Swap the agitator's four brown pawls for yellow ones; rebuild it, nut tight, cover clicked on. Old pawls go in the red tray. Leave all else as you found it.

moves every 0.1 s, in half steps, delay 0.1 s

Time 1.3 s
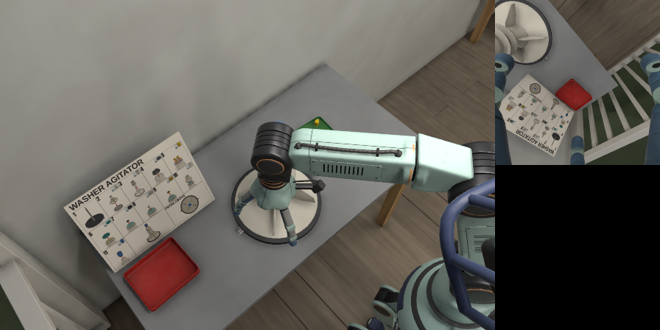C559 R502732359501600499448500415142t500418647i571541647m429541647e588670341

hold
B504500497
B515500488
B530500475
B544500464
B553500458
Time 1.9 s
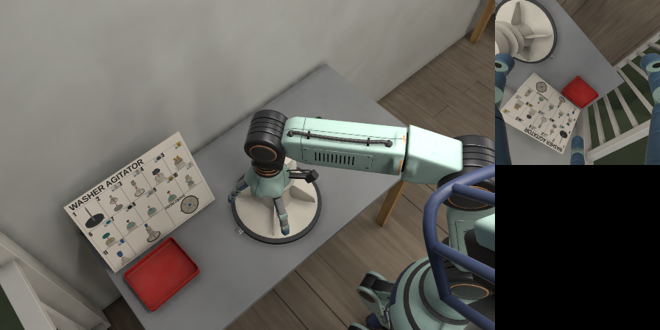C559 R495731372500600500442500419142t500418647i571541647m429541647e579670349

B557499455
B557499454
B553499456
B544500464
B532500474
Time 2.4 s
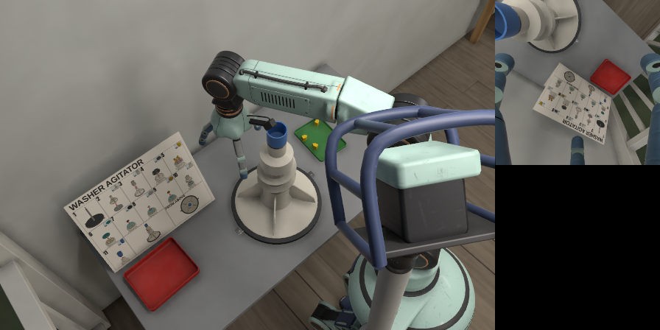C559 R477732409501600499429500429142t500418647i571541647m429541647e557670371

B518500485
hold
hold
hold
hold
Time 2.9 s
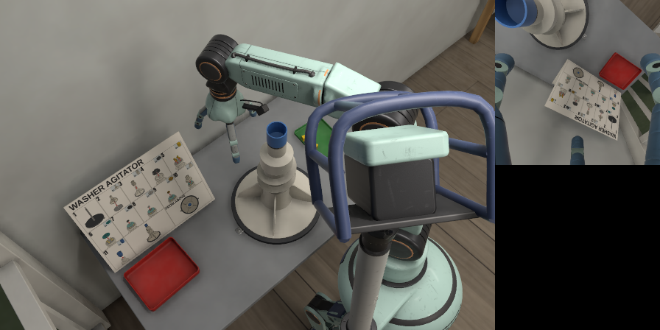C559 R476731413500600499428500431142t500418647i571541647m429541647e554670375

hold
hold
hold
R517506508500508500500t500504500i496498500m504498500
R535514520500518500500t500512500i490494500m510494500
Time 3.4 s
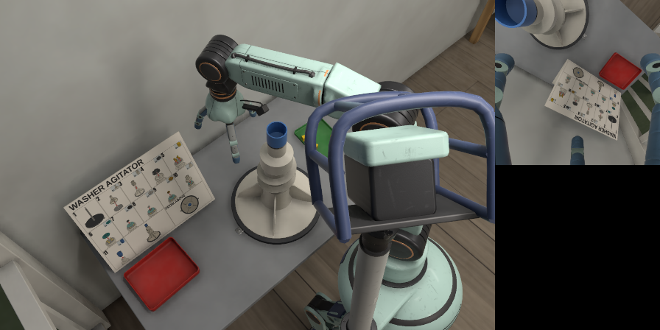C559 R477732414501600499426500433142t500419647i570540647m430540647e555669375

R556522533500528500500i490494500m510494500
R571528540502534500500t500510499i491495499m509495499
R582534545502540500500t500506500i491495500m509495500
R586536547500544500500t500505500i490495500m510495500
R578536544500542500500t500505500i490494500m510494500
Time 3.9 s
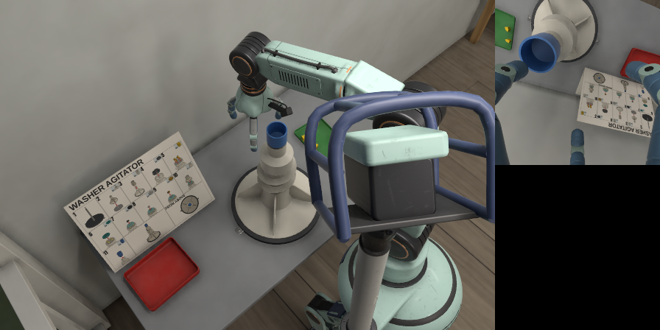C559 R497740425500600499408499461111t500434647i554531647m446531647e565667372

R568536537502536498500t500507500i490494500m510494500
R542536523502522498500t500508500i491495500m509495500
R518536510t500508500i496498500m504498500
R505524503t500508500i496498500m504498500
Rt500508500i497498500m503498500
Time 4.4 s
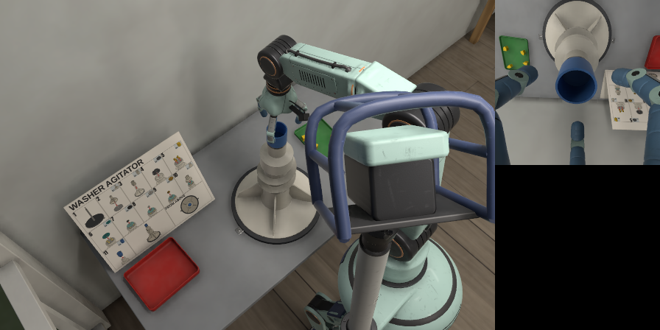C559 R507749431500600500402500478087t500446647i543525647m456525647e568666371

Rt500501500i495497500m505497500
Rt500514498i478487495m522487495
Rt500504499i495497499m505497499
Rt500502500i504502500m496502500
hold
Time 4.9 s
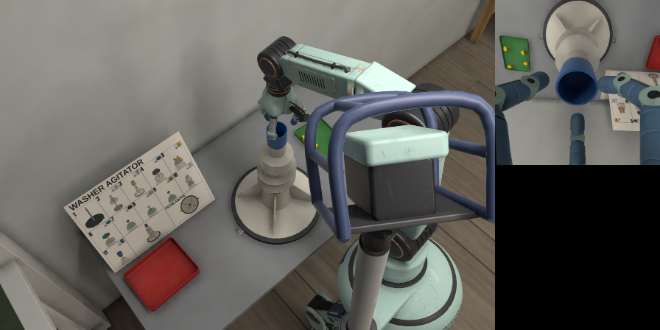C559 R507749431500600500402500478065t500455646i533519646m467519646e568666371

hold
hold
hold
R500518502i500500501m500500501
R498538502t500507499i492495499m508495499
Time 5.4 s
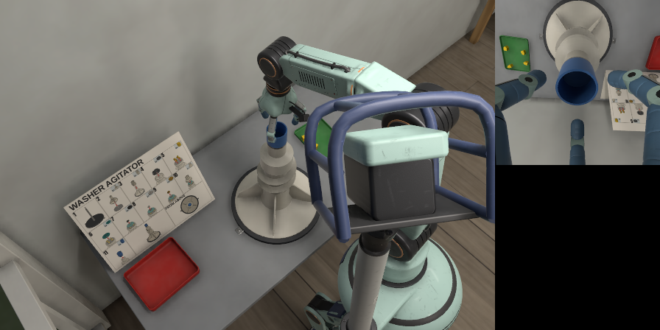C559 R507752431500600500402500478077t500453646i540523647m460523647e567666371

R497554503t500503500i498499500m502499500
R497562503t500510499i488493498m512493498
R498558502t500499501i502502501m498502501
R498544502
R500536500
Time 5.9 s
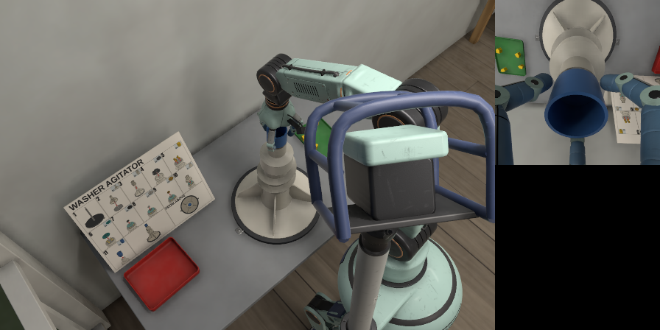C559 R506765432500600500402500478066t500458647i535521647m465521647e563667375

R500530500t500498500
R500528500
R500526500t500507500i495496500m505496500
R500516500t500512500i489493500m511493500
Rt500512500
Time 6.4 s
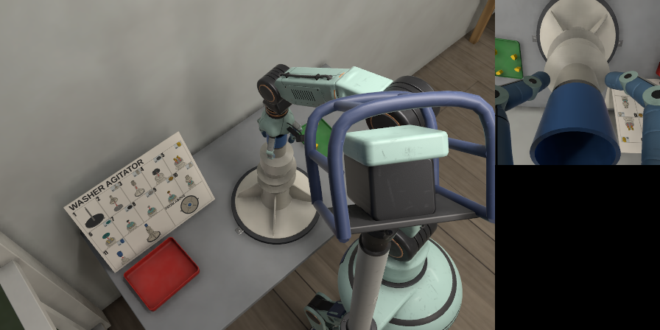C559 R506773432500600500402500478060t500462647i533519647m467519647e561668377

Rt500504499i495497499m505497499
Rt500513495i484491493m516491493
Rt500525489i471483484m530482483
Rt500532484i463479476m538478475
Rt500531485i464479477m537478476
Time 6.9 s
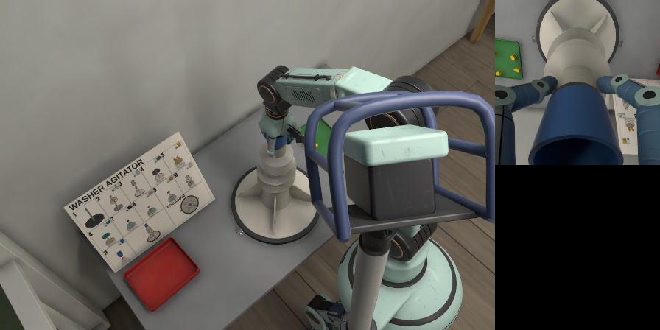C559 R506773432500600500402500478048t500468645i527516646m472517646e561668377

Rt500530486m536478477
Rm536477477
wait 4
R500496500
hold
hold
hold
R502494500
